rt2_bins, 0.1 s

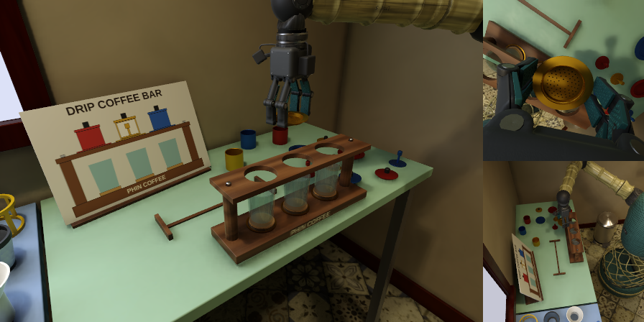R 670 -82 226, 0 -1 -100, 23 -97 1, 83. Camera 210 367 433, 74 -50 -45, -58 -82 -3

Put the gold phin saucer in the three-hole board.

0 113 136 124 128 128 132 74
